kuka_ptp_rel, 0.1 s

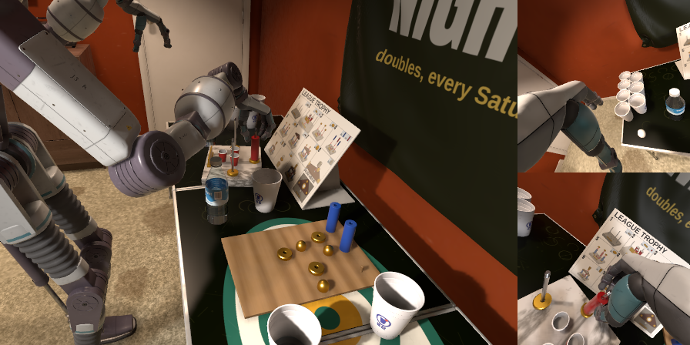R joints 41 8 -59 92 4 -78 52, 637 166 140, 3 2 -100, 99 15 3, 37, tips 22 29 153, 34 86 154, 9 87 154. L joints -20 33 53 139 41 -94 22, 314 581 374, 2 2 -100, -87 -50 -3, 119, tips 21 14 152, 30 -130 154, 6 -130 154. Torso joints 566. Base. Camera 333 -846 624, 26 81 -52, 96 -28 5

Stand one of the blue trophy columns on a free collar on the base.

R: PTP_REL {A1 -0.01, A2 2.01, A3 0.73, A4 2.70, A5 1.33, A6 -0.93, A7 -0.75}
R: GRIP(39.9)
R: SET_thumb({thumb_x 0.7, thumb_y -1.1, thumb_z 0.0})
R: SET_index({index_x 0.1, index_y 2.4, index_z 0.0})
R: SET_middle({middle_x 0.0, middle_y 2.4, middle_z 0.0})
